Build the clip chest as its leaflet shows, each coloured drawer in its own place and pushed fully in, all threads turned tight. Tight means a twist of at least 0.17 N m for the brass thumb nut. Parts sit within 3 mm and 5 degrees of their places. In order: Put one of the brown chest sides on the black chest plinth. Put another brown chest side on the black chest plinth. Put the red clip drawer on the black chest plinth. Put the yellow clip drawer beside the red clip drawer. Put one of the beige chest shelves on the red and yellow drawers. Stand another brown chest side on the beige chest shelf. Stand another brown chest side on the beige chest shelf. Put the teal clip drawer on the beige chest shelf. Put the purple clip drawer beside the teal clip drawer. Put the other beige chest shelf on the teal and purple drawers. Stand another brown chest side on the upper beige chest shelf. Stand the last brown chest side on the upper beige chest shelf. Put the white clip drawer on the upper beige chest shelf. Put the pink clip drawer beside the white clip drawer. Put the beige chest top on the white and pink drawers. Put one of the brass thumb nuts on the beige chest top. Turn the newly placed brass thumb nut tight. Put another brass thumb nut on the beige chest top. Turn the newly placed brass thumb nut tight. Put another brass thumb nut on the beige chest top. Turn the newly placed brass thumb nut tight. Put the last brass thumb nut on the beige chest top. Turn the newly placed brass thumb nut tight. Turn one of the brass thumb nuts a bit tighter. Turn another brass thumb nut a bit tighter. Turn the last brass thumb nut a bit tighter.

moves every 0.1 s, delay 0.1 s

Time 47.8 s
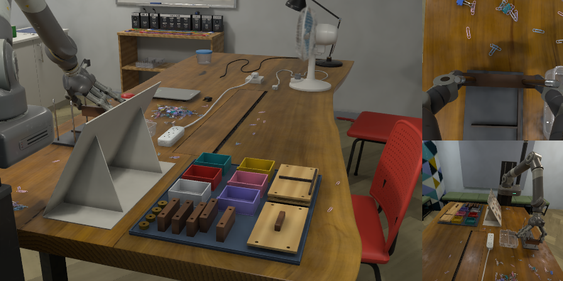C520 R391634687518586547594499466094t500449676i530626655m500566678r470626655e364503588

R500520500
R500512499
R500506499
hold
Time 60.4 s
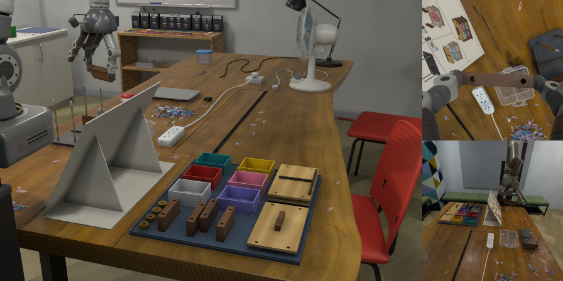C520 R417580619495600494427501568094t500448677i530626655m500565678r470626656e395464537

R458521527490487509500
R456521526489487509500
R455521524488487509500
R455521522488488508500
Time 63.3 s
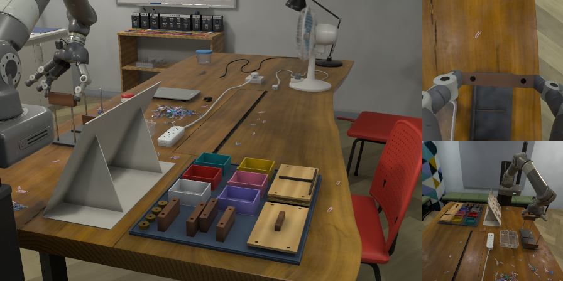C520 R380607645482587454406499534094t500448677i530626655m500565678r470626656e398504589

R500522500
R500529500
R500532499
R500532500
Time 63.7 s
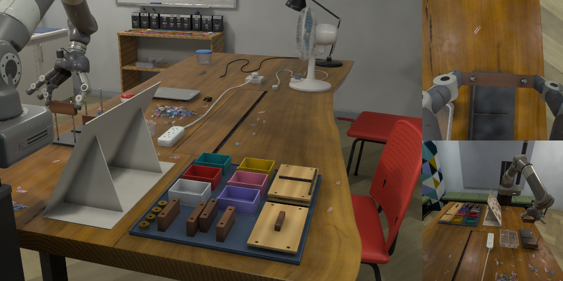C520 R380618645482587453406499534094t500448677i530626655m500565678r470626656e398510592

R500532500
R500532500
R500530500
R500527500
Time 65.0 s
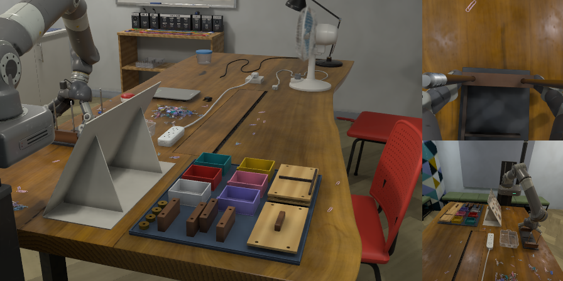C520 R380640645482587453406499534096t500444677i530625656m500563679r470625657e399522598

Rt500470501i500473518m500516502r500475517
Rt500470499i500470518m500522500r500474516
R501500499t500478498i500478512r500478512
Rm500513498
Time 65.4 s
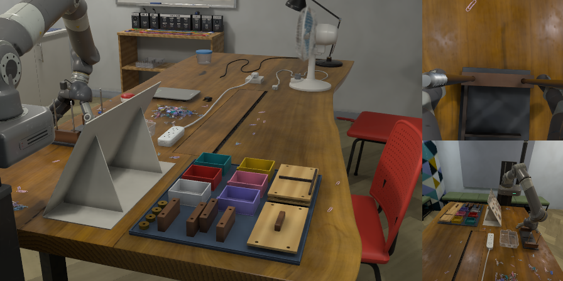C520 R380640645482587453406499534144t500415678i530595676m500582680r470598675e399522598

Rt500494499m500508498
Rt500495498i500498501
R500499500t500501499i500494501m500497499r500494501
R500493500t500510499i500487500m500489499r500487500
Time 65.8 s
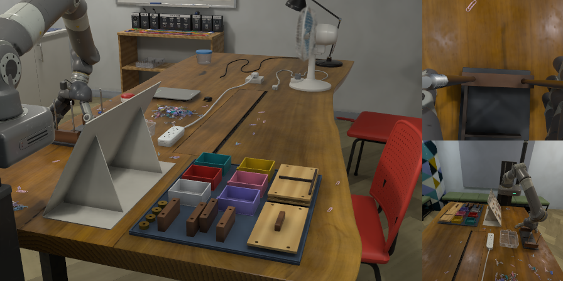C520 R380640645482587453406499534152t500409676i530590678m500589678r470590678e399522598

R500484500t500511500i500488500m500489500r500488500
R500471500t500510500i500489500m500489500r500489500
R500459500t500508500i500489500m500488500r500489500
R500451500t500506500i500488500m500489500r500488500
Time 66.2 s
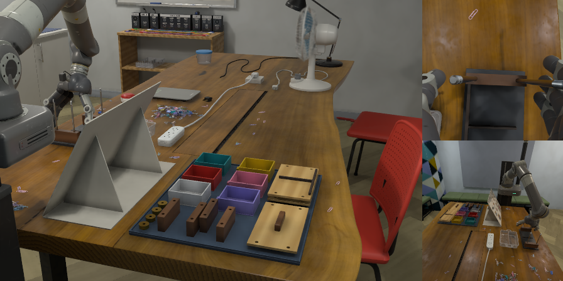C520 R380628645482587454406499534129t500422677i530575678m500574678r470575678e399514594

R500447500t500506500i500489500m500489500r500489500
R500446499t500506499i500489500m500489500r500489500
R503448497t500507499i500488500m500488500r500488500
R513454490500500500500t500508499i500489500m500488500r500488500
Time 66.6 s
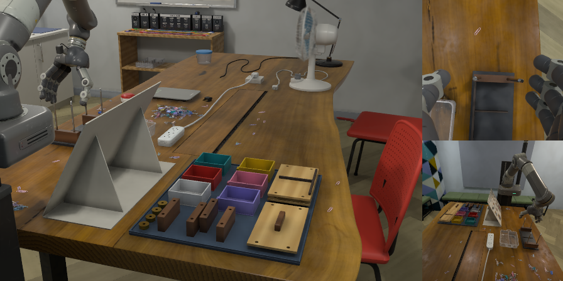C520 R380607645482587454406498534111t500428676i530563678m500562678r470563678e398505589

R524461482502500500500t500509500i500488500m500488500r500488500
R533468475504500499500t500510500i500488500m500488500r500488500
R538475471504500498500t500510500i500488500m500488500r500488500
R540478470504500498500t500511500i500488500m500488500r500488500
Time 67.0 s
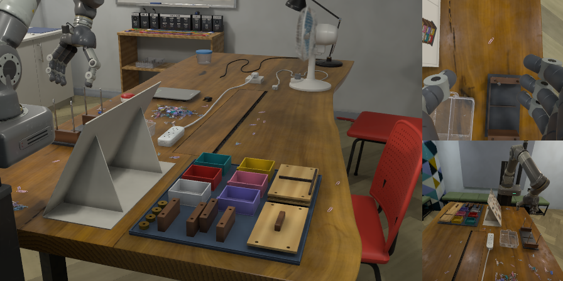C520 R394590635484590460406498534084t500439676i530547678m500546678r470547678e402486573

R540479471505500499500t500511500i500488500m500488500r500488500
R540479470505500499500t500511500i500488500m500488500r500488500
R540480470504500498500t500511500i500488500m500488500r500488500
R540480470504500498500t500512500i500487500m500487500r500487500
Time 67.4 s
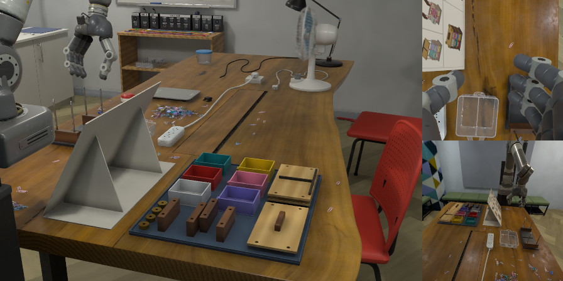C520 R410582623485593467406497533062t500449676i530535678m500534678r470535678e404477560

R540480470505500498500t500512500i500487500m500488500r500487500
R540481470505500498500t500512500i500494500m500494500r500494500
R541483470505500498500t500512500i500494500m500494500r500494500
R542487469505500498500t500513500m500497500
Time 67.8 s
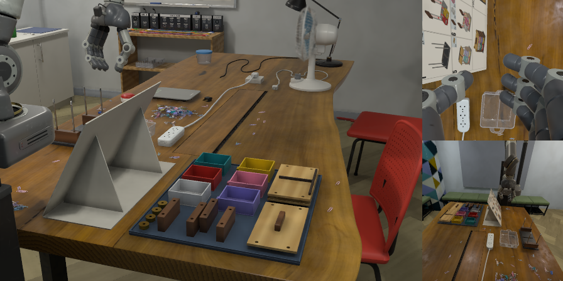C520 R430573609488596476406496533036t500463676i530522678m500522678r470522678e404467541

R542492468505500498500t500513500
R542496468505500498500t500502500
R543499468505500498500t500505498i500497499m500497499r500497499
R543501468505500499500t500504500i500500499m500500499r500500499
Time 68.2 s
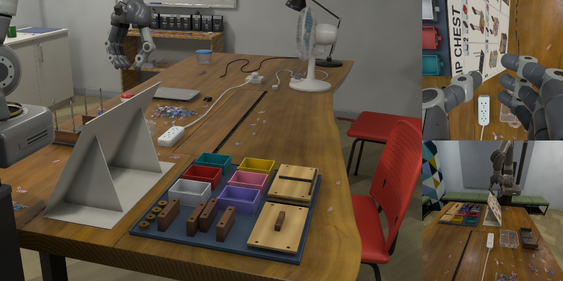C520 R449571594490598484406496533024t500472676i530519678m500519678r470519678e403464531

R543502467506500498500t500506499i500498499m500498499r500498499
R542503468506500498500t500510498i500496499m500496499r500496499
R542504468505499498500t500514495i500493498m500493498r500493498
R543506468505500498500t500501501i500502501m500502501r500502501
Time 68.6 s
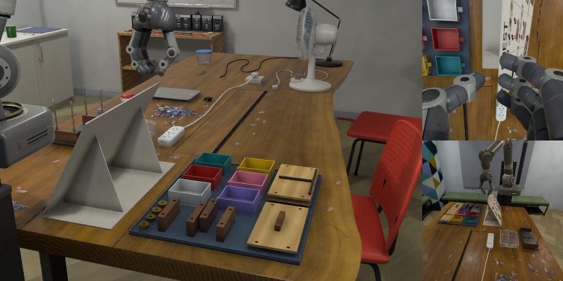C520 R468572580492599493405495532011t500481674i530516677m500516677r470516677e405463526

R542508468506500498500t500497502
R538515471506500498500
R532525475504500498500
R519538486502500498500
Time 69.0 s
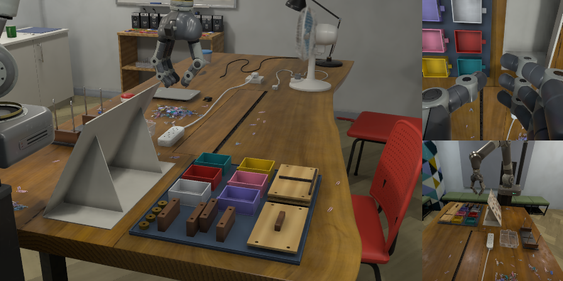C520 R485579568494600501405494532017t500479676i530519678m500519678r470519678e412465525

R507548495501500499500
R500553500
R499554501
R498554501
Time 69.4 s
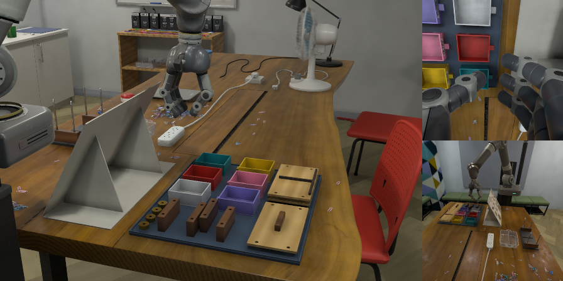C520 R487601566494600501405494531017t500479676i530519678m500519678r470519678e423471529

R498553501
R499550501
R499545501
R498533501
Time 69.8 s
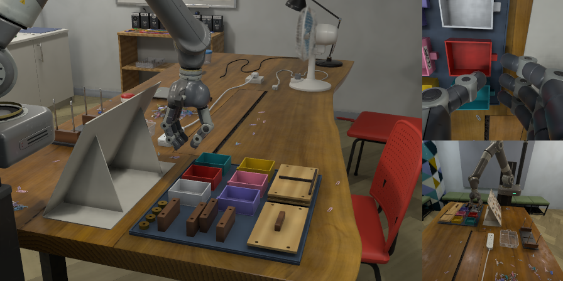C520 R487621566494600501405494532017t500479676i530519678m500519678r470519678e432477534

R498521501
R498509501
hold
hold
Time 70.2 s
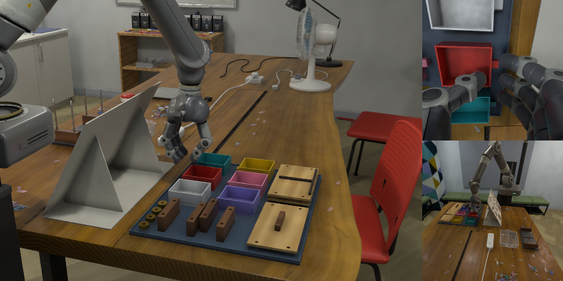C520 R486629566495600501405494532017t500479676i530519678m500519678r470519678e437482536

R500500500
R500501500
R500507500
R500513500e505507506
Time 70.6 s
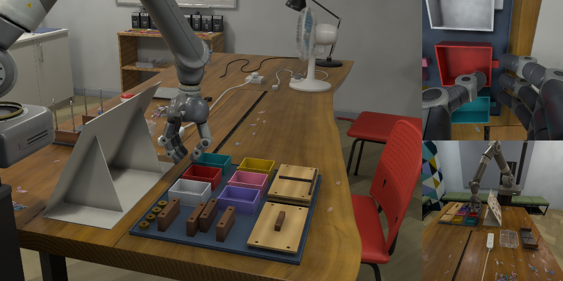C520 R486630566495600501405495532017t500479676i530519678m500519678r470519678e438482536

R500518500e508510507
R500521500e511511506
R500518500e510510505
R500513500501499499500e507507503
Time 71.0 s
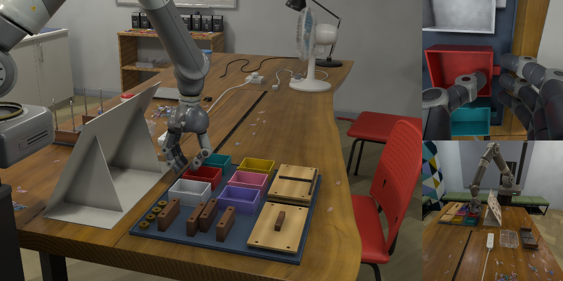C520 R487639566495600501405494532017t500479676i530519678m500519678r470519678e442487539

R499507500
R499502499500500500500
hold
hold
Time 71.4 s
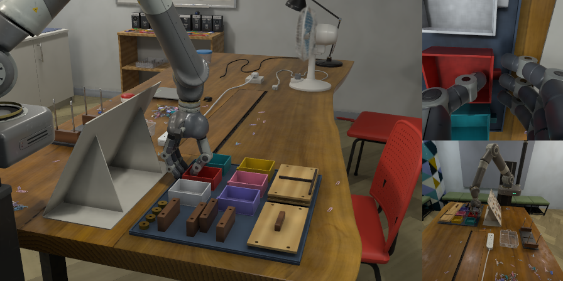C520 R486640566495600502405495531017t500479676i530519678m500519678r470519678e443488540

Rt500504500i500495500m500496500r500495500
Rt500505500m500495500
Rt500505500i500494500m500495500r500494500
Rt500505500i500494500m500495500r500494500
Rt500505500i500494500m500495500r500494500
